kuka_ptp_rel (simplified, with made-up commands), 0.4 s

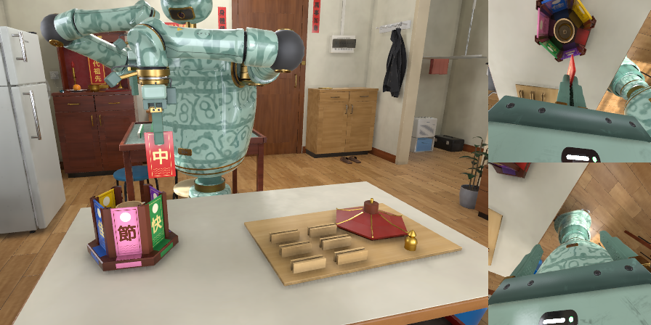R joints 119 15 -79 123 -101 113 -107, 285 -18 336, 0 0 -100, 0 -100 0, 110. L joints 107 41 -91 99 135 -114 46, 499 195 251, -1 0 -100, -77 -63 1, 3. Torso joints 304. Base. Camera 1059 694 403, -86 -43 -28, -45 89 0

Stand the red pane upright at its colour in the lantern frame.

R: PTP_REL {A1 0.01, A2 -0.06, A3 -0.02, A4 -0.06, A5 -0.01, A6 0.00, A7 -0.01}
L: PTP_REL {A1 -0.06, A2 -10.75, A3 -0.53, A4 -7.01, A5 -0.34, A6 1.47, A7 2.24}
L: GRIP(0.0)
